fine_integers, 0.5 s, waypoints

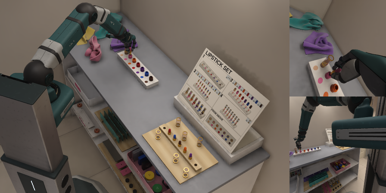R 757 -98 87, 3 0 -100, 99 -16 3, 8, tips 15 35 124, 24 57 125, 6 59 125. Base. Camera -798 -753 1401, 66 24 -71, 35 -94 1
75667,-9797,8661,23772,20188,322,775,1451,3489,12439,2392,5652,12505,590,5876,12535,0,0,0

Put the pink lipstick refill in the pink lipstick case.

75693,-9725,7765,23894,20073,336,0,1553,4538,12106,2276,5155,12321,568,5195,12238,39,-2,-2
